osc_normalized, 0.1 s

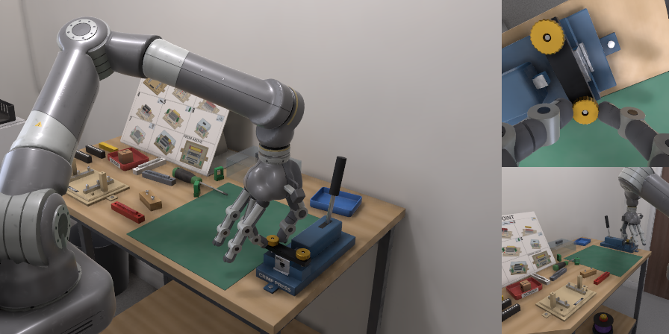R 479 -157 83, 0 0 -100, -92 40 0, 21, tips 0 -23 175, 30 106 171, 0 21 177, -30 106 171. Camera -176 -710 637, 66 62 -42, 68 -73 0

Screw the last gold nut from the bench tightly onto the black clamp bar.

[0.000, 0.000, 0.000, -0.001, 0.003, 0.015, 0.70, 0.000, -0.010, 0.001, 0.000, 0.000, 0.000, 0.000, 0.010, -0.001, 0.000, 0.000, 0.000]
